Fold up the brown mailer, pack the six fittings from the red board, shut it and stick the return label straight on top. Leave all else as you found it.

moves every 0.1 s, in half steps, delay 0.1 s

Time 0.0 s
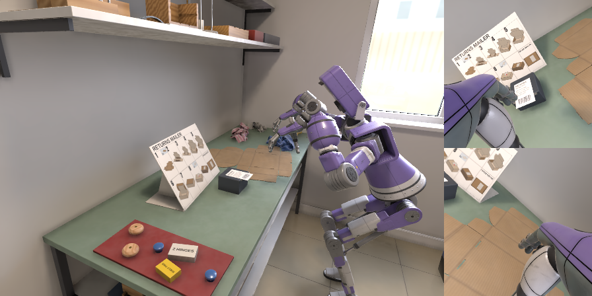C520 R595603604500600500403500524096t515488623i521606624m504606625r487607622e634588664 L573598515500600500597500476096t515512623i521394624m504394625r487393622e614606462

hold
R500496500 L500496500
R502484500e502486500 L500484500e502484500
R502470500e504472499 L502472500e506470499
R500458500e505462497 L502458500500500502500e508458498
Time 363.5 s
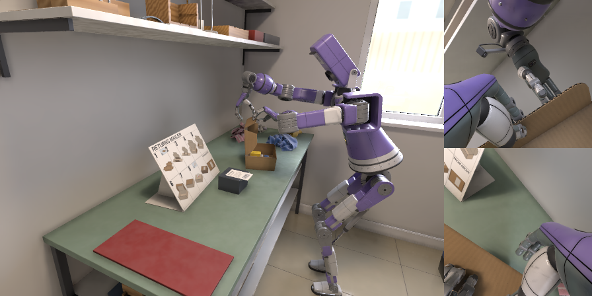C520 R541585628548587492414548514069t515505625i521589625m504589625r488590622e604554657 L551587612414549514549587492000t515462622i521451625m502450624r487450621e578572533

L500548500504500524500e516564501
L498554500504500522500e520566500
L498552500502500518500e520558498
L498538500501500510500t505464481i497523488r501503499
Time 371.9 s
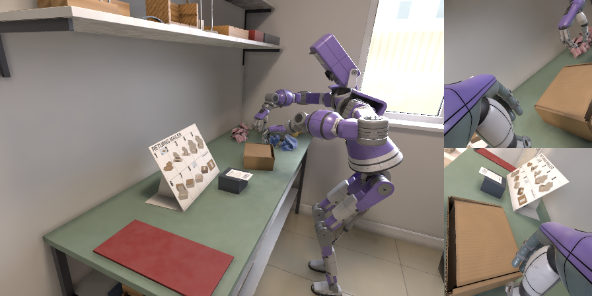C520 R566612645500600500424500435021t515527624i521563625m504562625r488563622e647567700 L566604551481595526571532437034t515478625i521428626m504429625r487428622e631559459

Rt500504500i500495500m500495500r500494500
R502500498t500504500i500495500m500495500r500494500
Rt500504500i500495500m500495500r500494500
Rt500505500i500495500m500494500r500494500
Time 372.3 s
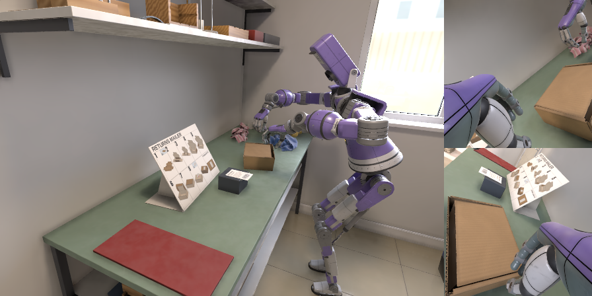C520 R567612645500600500424500435010t515531624i521557625m504556626r488555622e647567700 L566604551481595526571532437034t515478625i521428626m504429625r487428622e631559459

Rt500505500i500495500m500495500
Rt500505500i500495500
R500488500t500505500
R500464500t499505500e496480500
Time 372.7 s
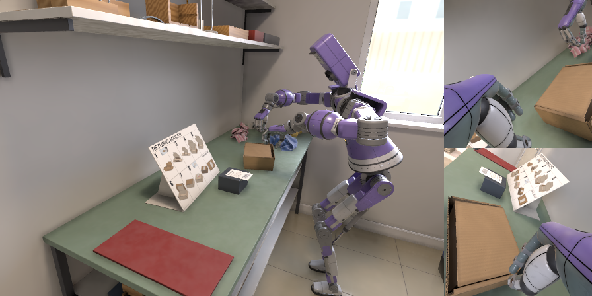C520 R567612645500600500424500435000t516537624i521552626m504551626r488551622e647567700 L566604551481595526571532437034t515478625i521428626m504429625r487428622e631559459

R500444500t499505500
R500434500t500504499i500497499m500499499
R500448500t502515494i499491496m500496497
R500474500t503524489i499485493m500493496
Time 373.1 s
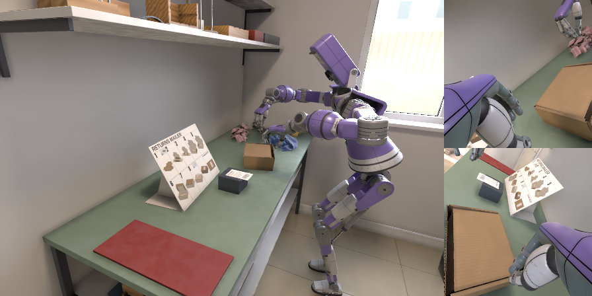C520 R567602645500600500424500435000t515540625i521551626m504550625r488551622e647563700 L566604551481595526571532437034t515478625i521428626m504429625r487428622e631559459

Rt506537478i498477488m501489494
Rt506535479
Rm502492495
Rt506528482 B499499501
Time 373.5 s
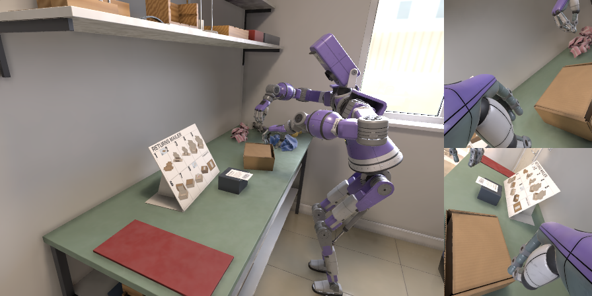C520 R567599645500600500424500435000t514549621i522550625m503547623r488550622e646562700 L566604551481595526571532437034t515478625i521428626m504429625r487428622e631559459

B497495504
Rt505529482 B494488509
B490480514
B487474518
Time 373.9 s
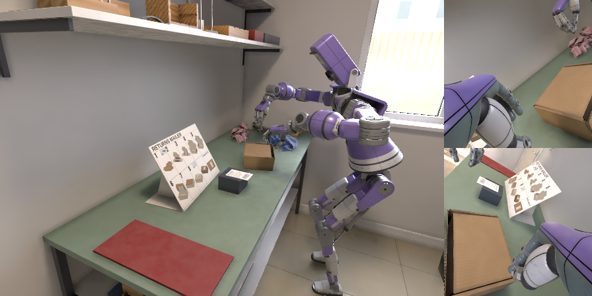C520 R568599645500600500425500434000t516548622i522552626m507548624r488550622e647562703 L569604551480595526572532438034t515478625i521428626m504429625r487428622e637559462

B485470521
B483467524
B482466525
B482465526
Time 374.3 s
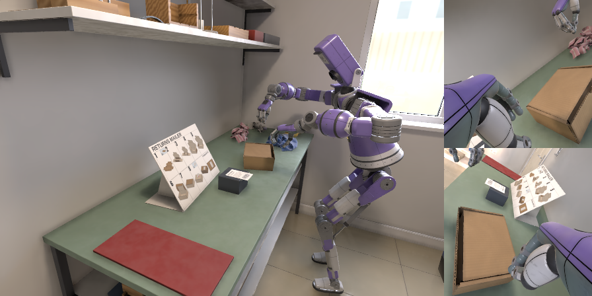C520 R573599649500600500430500429000t516548622i522552626m507548624r488550622e648562712 L580604556479595524576532443034t515478625i521428626m504429625r487428622e655559471

B483466525
B485469522
B486473520
B488478516
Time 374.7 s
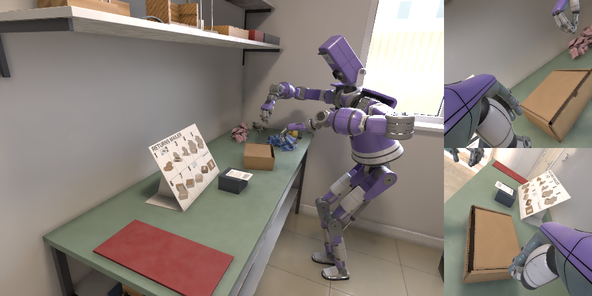C520 R578599654500600500434500425000t516548622i522552626m507548624r488550622e649562719 L591604561477595523579532448034t515478625i521428626m504429625r487428622e669559479

B491484512
B495491507
hold
hold
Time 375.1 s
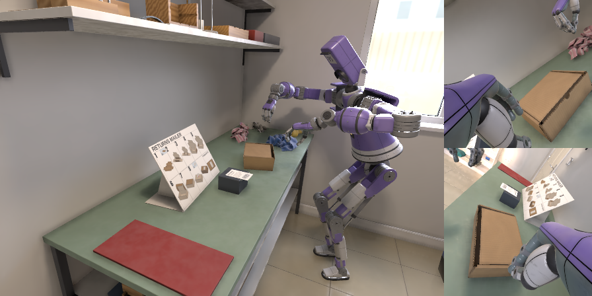C520 R581599656500600499437500422000t516548622i522552626m507548624r488550622e649562724 L598604564476595522581532451034t515478625i521428626m504429625r487428622e678559485

hold
hold
hold
R500504500e500512500 L500504500
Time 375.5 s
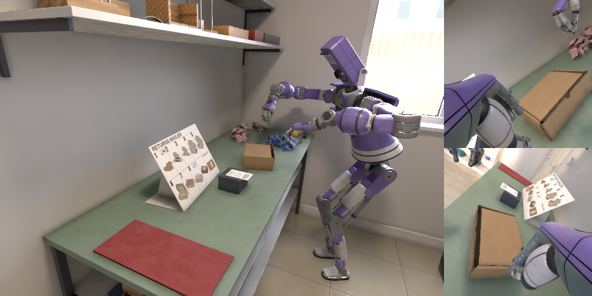C520 R580599656500600500437500422000t516548622i522552626m507548624r488550622e649562724 L597604563476595522581532451034t515478625i521428626m504429625r487428622e678559485

R500518498e494544495 L500518500e498514500
R500538498500500498500e493576493 L500536500500500498500e498530500
R500550502e493588493 L500548500e498540500
R500548502e493584493 L500548500e498540500
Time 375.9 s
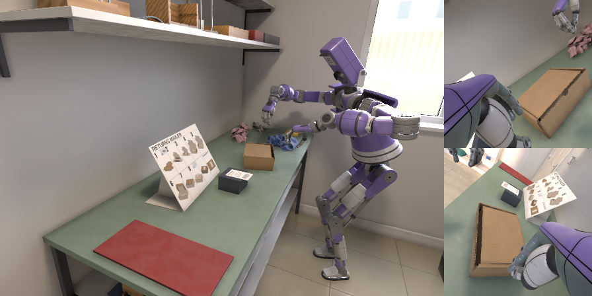C520 R580605655501600500437500422000t516548622i522552626m507548624r488550622e647575723 L597609563477595522581531451034t515478625i521428626m504429625r487428622e677564485

R500540500e493570493 L500540500e500536500
R500536500e493564493 L500536500e500534500
R500532500e493560493 L500532500e500532500
R500532500e493560493 L500532500e500530500
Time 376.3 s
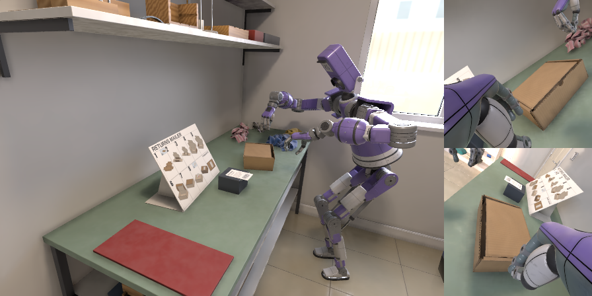C520 R580612656501600500437500422000t516548622i522552626m507548624r488550622e647587722 L597617563477595522581531451034t515478625i521428626m504429625r487428622e677570485

R500526500e491560491 L500526500500500502500e500526500
R500510500500500502500e491548489 Le500514500
Re495526493 Le498492500
hold
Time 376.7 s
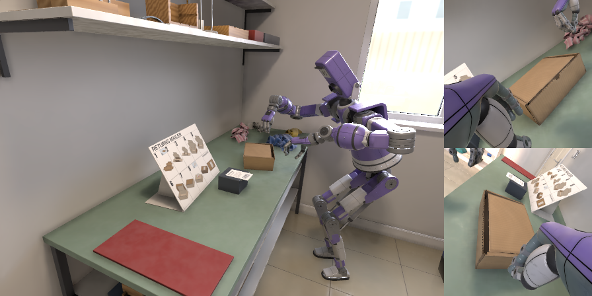C520 R580617656500600499437499422000t516548622i522552626m507548624r488550622e645600720 L597622563476595522581532451034t515478625i521428626m504429625r487428622e677575485

hold
hold
L477496464507498513500
L455494427514496525500
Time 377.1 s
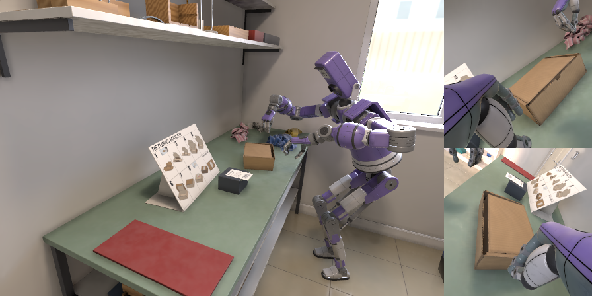C520 R580617656500600499437499422000t516548622i522552626m507548624r488550622e645599720 L597622563475594522581533451034t515478625i521428626m504429625r487428622e679572485

L448494411515494532500
L448494411515494532500
L454496417513496527500i500501500
L455496423512496525500
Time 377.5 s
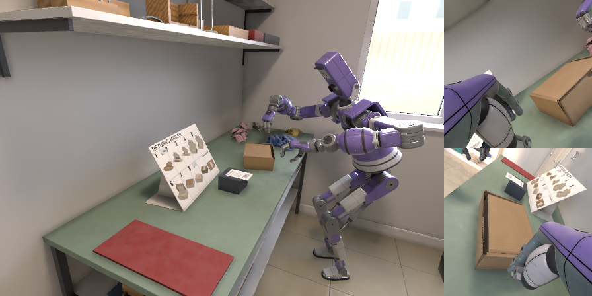C520 R580617656500600499437499422000t516548622i522552626m507548624r488550622e645599720 L586620547456585530574553458034t515478625i521428626m504429625r487428622e685570485

L453494423513494527500
L448494417513492529500
L446494412515492532500
L446496410515494532500
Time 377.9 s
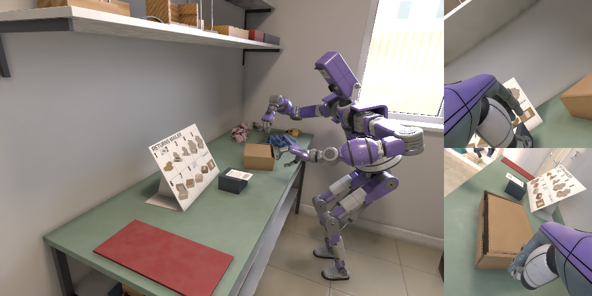C520 R580617656500600499437499422000t516548622i522552626m507548624r488550622e645599720 L574618528437569536561572467034t515478625i521429626m504429625r487428622e683577484

L442502414513494531500
L439514426513494529500
L438536456510496521500
L436560492505496511500
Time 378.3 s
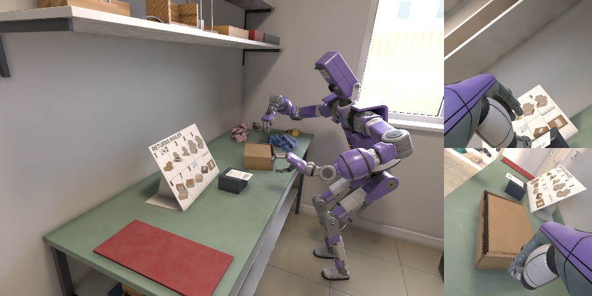C520 R580617656500600499437499422000t516548622i522552626m507548624r488550622e645599720 L561619510423549540544587478034t515478625i521429626m504429625r487428622e668582486

L455554512
L481530510
L498508504
L500500502500500500500
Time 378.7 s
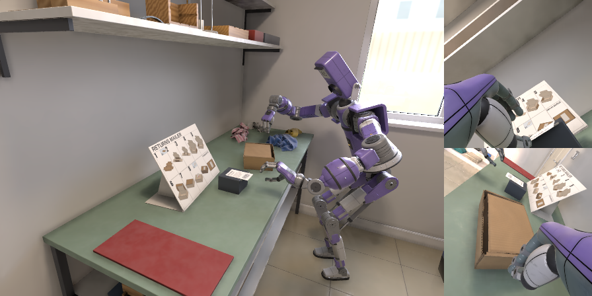C520 R580617656500600499437499422000t516548622i522552626m507548624r488550622e645599720 L554628511421547539542588479034t515478625i521429626m504429625r487428622e660586489

L500500502
hold
L485510507
L464524519
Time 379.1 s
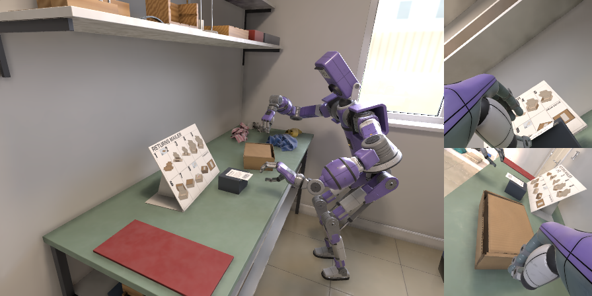C520 R580617656500600499437499422000t516548622i522552626m507548624r488550622e645599720 L553628512421547539542588479034t515478625i521429626m504429625r487428622e659586489

L449532527
L447530527
L454520524
L460512520
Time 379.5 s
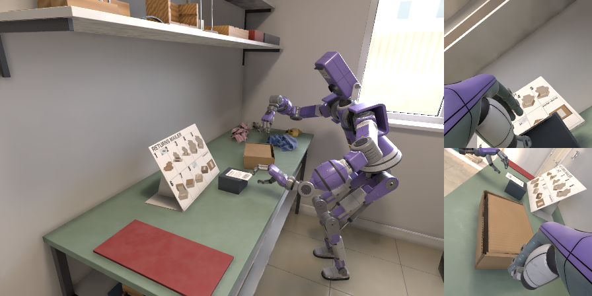C520 R580617656500600499437500422000t516548622i522552626m507548624r488550622e645599720 L543634517421547540542588479034t515478625i521429626m504429625r487428622e648592495

L464506519
L466504517
L475502512
L489502505
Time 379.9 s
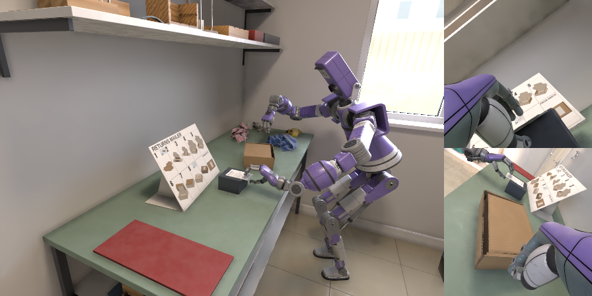C520 R580617656500600499437500422000t516548622i522552626m507548624r488550622e645599720 L535635521421547540542588479034t515478625i521429626m504429625r487428622e642595499

L498500502
Lt500499500i500501500r500501500
L500500500t500494500i500506500m500505500r500505500
hold
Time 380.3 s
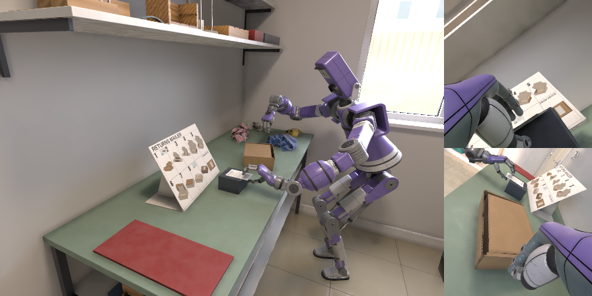C520 R580617656500600499437499422000t516548622i522552626m507548624r488550622e645599720 L535635521421547540542588479033t515477625i521430626m504429625r487429622e642595500

Lt500495500i500506500m500505500r500505500
Lt500495500i500506500m500505500r500505500
Lt500496500i500506500m500505500r500505500
Lt500496500i500506500m500505500r500505500
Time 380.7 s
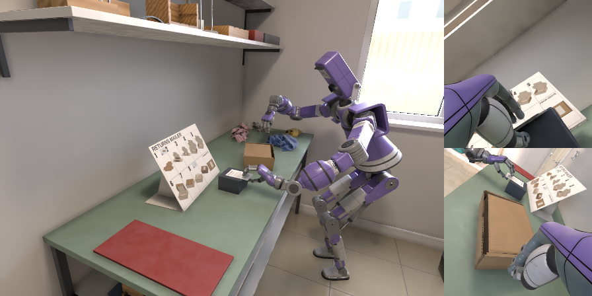C520 R580617656500600499437499422000t516548622i522552626m507548624r488550622e645599720 L535635521421547540542588479018t515470625i521438626m504436625r487436622e642595500

Lt500495500i500506500m500505500r500505500
Lt500495500i500506500m500505500r500505500
Lt500495500i500507500m500505500r500505500
Lt500495500i500502499m500505500r500506500
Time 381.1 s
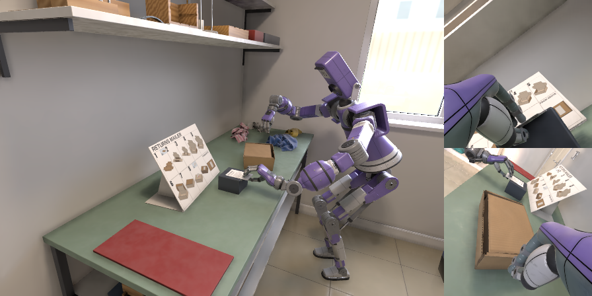C520 R580617656500600499437499422000t516548622i522552626m507548624r488550622e645599720 L535635521421547540542588479008t515465625i521444626m504442625r487441622e642595500

Lt500495500m500505500r500506500
Lt500494500m500505500r500505500
Lt501491497i500508498m500503498r500506500
Lt503477489i499516494m501508495r501504498
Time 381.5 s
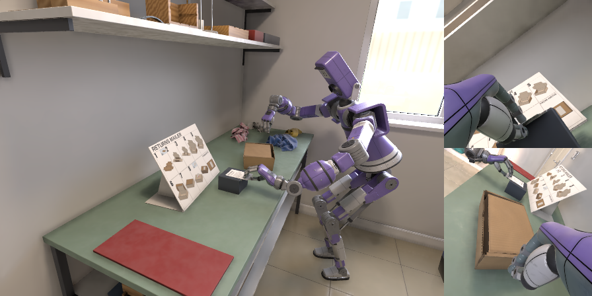C520 R580617656500600499437499422000t516548622i522552626m507548624r488550622e645599720 L535635521421547540542589479002t515462625i521445625m504445627r487447622e642594499

Lt505465480i498523489m501512492r502508496
Lt505464479i498524488m501512494r502509496
Lr501507497
L506500499
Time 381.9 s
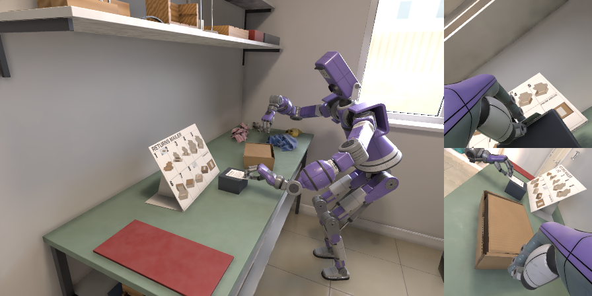C520 R580617656500600499437499422000t516548622i522552626m507548624r488550622e645599720 L535634521421546540541589479000t515458623i521448625m504447625r487449622e642594500

L515492493r501507497
L525480488
L536470481m501510494r502508496
L540462478r502506497
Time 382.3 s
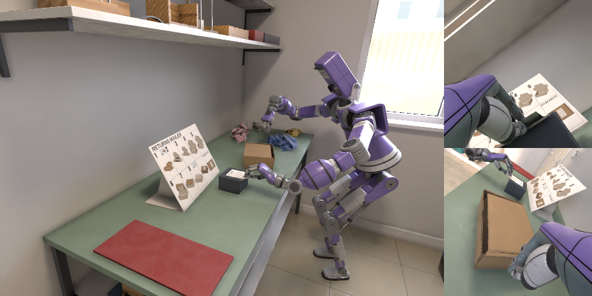C520 R580617656500600499437500422000t516548622i522552626m507548624r488550622e645600720 L538631520421547539542588479000t515457623i521448625m504448625r487451621e647591496

L536460481
L538454482t505469482i497524487m499513493
L542446480
L544440478
